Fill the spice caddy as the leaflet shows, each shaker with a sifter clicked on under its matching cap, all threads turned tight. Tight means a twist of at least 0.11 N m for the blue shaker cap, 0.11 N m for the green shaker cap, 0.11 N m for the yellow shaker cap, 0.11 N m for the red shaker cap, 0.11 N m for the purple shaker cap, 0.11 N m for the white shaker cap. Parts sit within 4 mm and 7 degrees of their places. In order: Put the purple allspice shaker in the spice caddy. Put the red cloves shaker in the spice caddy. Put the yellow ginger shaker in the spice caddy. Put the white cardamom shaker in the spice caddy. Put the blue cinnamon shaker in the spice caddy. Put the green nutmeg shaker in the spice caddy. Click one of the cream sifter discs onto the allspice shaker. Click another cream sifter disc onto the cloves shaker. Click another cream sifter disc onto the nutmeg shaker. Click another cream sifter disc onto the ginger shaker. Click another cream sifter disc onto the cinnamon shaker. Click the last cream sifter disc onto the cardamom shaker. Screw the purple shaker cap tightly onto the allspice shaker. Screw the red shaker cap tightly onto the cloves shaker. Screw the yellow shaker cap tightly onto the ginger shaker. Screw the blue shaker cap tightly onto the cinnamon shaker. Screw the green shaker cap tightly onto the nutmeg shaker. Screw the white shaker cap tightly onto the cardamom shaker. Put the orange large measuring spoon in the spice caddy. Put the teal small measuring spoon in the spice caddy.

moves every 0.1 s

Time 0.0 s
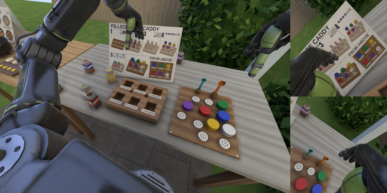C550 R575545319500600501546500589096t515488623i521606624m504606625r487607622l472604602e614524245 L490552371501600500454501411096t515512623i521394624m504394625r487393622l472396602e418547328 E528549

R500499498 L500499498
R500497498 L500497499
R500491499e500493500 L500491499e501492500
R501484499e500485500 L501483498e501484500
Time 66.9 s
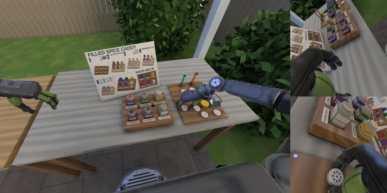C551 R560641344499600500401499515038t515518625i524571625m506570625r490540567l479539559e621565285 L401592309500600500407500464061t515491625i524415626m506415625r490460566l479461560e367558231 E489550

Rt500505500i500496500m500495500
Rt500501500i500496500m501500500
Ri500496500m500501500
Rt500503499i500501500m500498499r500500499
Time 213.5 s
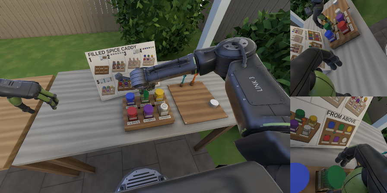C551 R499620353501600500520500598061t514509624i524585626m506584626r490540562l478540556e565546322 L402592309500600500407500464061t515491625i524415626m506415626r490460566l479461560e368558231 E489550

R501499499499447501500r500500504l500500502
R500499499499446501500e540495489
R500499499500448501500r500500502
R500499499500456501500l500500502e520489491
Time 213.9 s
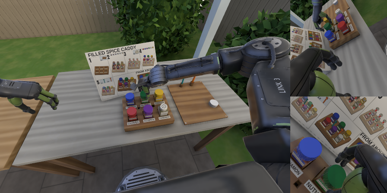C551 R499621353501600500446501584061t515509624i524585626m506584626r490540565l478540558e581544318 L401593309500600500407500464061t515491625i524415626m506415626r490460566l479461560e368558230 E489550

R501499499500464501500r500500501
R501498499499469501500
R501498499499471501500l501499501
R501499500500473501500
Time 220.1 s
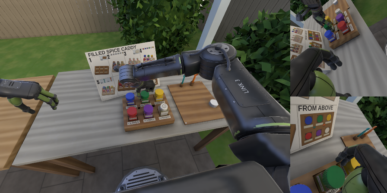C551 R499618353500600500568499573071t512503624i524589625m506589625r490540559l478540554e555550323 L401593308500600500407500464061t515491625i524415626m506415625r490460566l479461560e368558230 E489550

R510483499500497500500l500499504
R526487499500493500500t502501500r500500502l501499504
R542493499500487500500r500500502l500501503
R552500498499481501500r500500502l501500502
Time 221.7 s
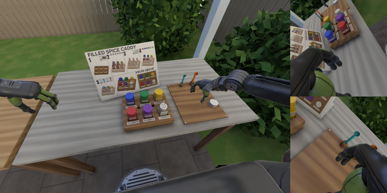C551 R577623352499600500463500593070t515505624i524589626m506589626r490540566l479539560e629554269 L401592309500600500407500464061t515491625i524415626m506415626r490460566l479461560e367559231 E489550

R544508498500480500500
R544508498501480500500
R544508497501480500500
R541508497500481500500
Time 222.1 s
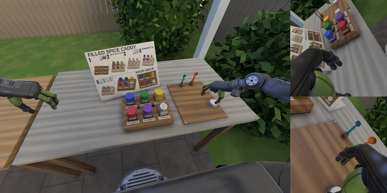C551 R597627351500600500439500579070t515505624i524589626m506589626r490540566l479539560e630556264 L401592309500600500407500464061t515491625i524415626m506415625r490460566l479461560e367559231 E489550

R533508498500485501500
R522506499501490501500
R510503499501495500500
hold
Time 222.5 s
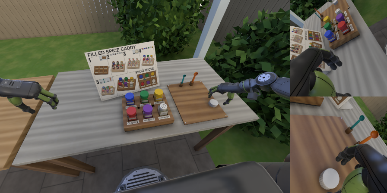C551 R607630351498600500427499569070t515505624i524589626m506589626r490540566l479539560e629556266 L401592309500600500407500464061t515491625i524415626m506415625r490460566l479461560e367558231 E489550

R499498499
hold
R500501500t500506501i500497500m500495500
R501507502500500499500
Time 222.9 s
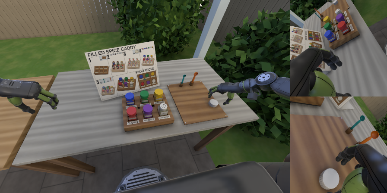C551 R607630351499600500427499568068t515505624i524588626m506588626r490540566l479539560e630555267 L401592309500600500407500464061t515491625i524415626m506415626r490460566l479461560e367558231 E489550

R501512503t500506500i500497500m500495500
R500514501i500497500m500495500
R500514499t500503500i500496500m500495500
R500512499t500504500m500495500
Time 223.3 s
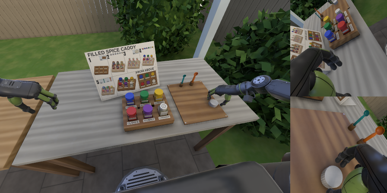C551 R607636352500600500427500568056t515512624i524584626m506581626r490540566l479539560e628556270 L401592309500600500407500464061t515491625i524415626m506415625r490460566l479461560e367558231 E489550

R500508499t500504500i500496500m500495500
R500503499t500504500i500495500m500494500
Rt500504500m500494500
Rt500504500i500494500m500494500
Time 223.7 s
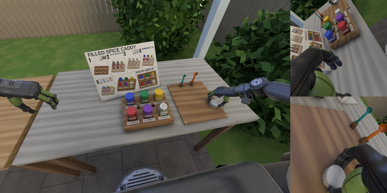C551 R608639352500600500427500568047t515515625i524579626m506575626r490540566l479539560e628556271 L401592309500600500407500464061t515491625i524415626m506415626r490460566l479461560e367558231 E489550

Rt500499500i500494500m500500499
Ri500494500
R498495499i500493499
R496486498t500505500i500498500m500497500
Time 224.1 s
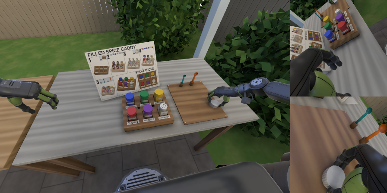C551 R607638352500600500427500568046t515513625i524573626m506575625r490540566l479539560e628556271 L401592309500600500407500464061t515491625i524415626m506415625r490460566l479461560e367558231 E489550

R488479496500494500500t501510499i499498499m500495499r500500498l500501498
R476478493500483500500t501513498i499498499m500495499r500500497l501500497
R466480492500474500500i499495499m500495499
R461482491500470500500t500510499r500500497l501500497
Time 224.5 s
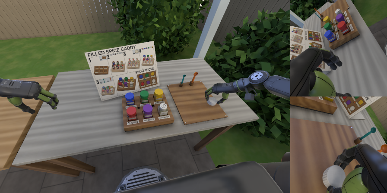C551 R598630350500600500414500551043t515516624i524574625m506574625r490540563l479539557e628555271 L401592309500600500407500464061t515491625i524415626m506415625r490460566l479461560e367558231 E489550

R460484491500469500500t500509499m500494499r500500497
R461485490499469500500l500500497
R461486490499469501500r500500497l500500498
R461487490500469501500
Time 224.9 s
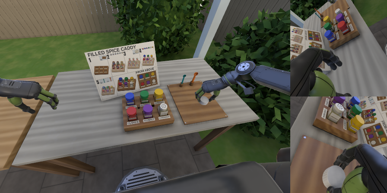C551 R581624346500600500400500507043t515515624i524573625m506574625r490540560l479539554e625554279 L401592309500600500407500464061t515491625i524415626m506415625r490460566l479461560e367558231 E489550

R461488489500469500500r500501497l500501498e484493527
R460487490499469500500e481490530
R460487490499469500500
R460489490500469500500r500501499l500501499
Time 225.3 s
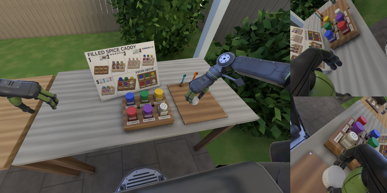C551 R564619342500600499408500461043t515515624i524573625m506574625r490541557l479540552e617550291 L401592309500600500407500464061t515491625i524415626m506415626r490460566l479461560e367558231 E489550

R460489490500469501500
R461489490500469501500
R461489489500469500500r499501499l500501499e467493531
R460490490499469500500e463490530
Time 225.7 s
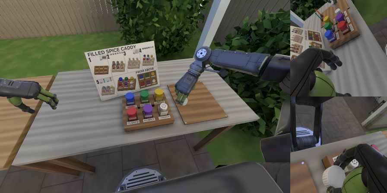C551 R547614337500600500436500423043t515515624i524573625m506574625r490542557l478541552e605548304 L401592309500600500407500464061t515491625i524415626m506415625r490460566l479461560e367558231 E489550

R460490490499469500500
R460490490500469500500
R463492490500472501500
R469495491500478501500
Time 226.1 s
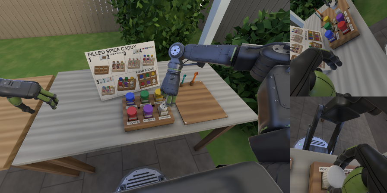C551 R530611333500600499476500403043t515515624i524573625m506574625r490542556l478542551e589546315 L401592309500600500407500464061t515491625i524415626m506415625r490460566l479461560e368558231 E489550

R479498494500486500500
R491498497500494500500
Re496496501
hold
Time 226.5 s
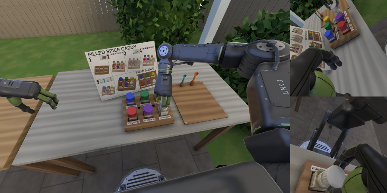C551 R524610332501600499489499401043t515515624i524573625m506574625r490542556l478542551e583545317 L401592308500600500407500464061t515491625i524415626m506415625r490460566l479461560e368558230 E489550

hold
hold
hold
hold
R503500500
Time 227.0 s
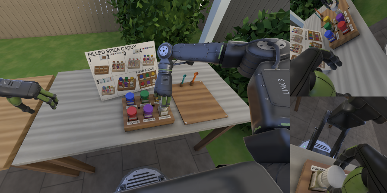C551 R524610332500600499489499401043t515515624i524573625m506574625r490542556l478542551e582545317 L401592308500600500407500464061t515491625i524415626m506415626r490460566l479461560e368558231 E489550

hold
hold
hold
R500505497
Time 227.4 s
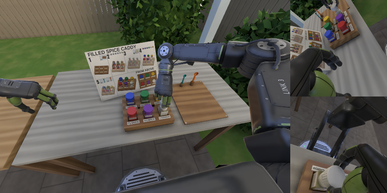C551 R525610332500600499489499401043t515515624i524573625m506574625r490542556l478542551e583545317 L401592308500600500407500464061t515491625i524415626m506415625r490460566l479461560e368558231 E489550

R500511496501500500500
R501514497
R501514498
R501514499
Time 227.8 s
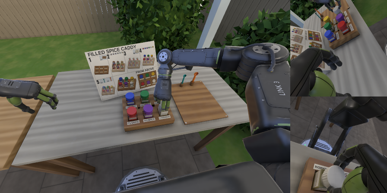C551 R524617331501600500489500401043t515515624i524573625m506574625r490542556l478542551e583548318 L401592308500600500407500464061t515491625i524415626m506415625r490460566l479461560e368558231 E489550

R501512499
R501507499
R501502499500502501500
R501502500500512500500
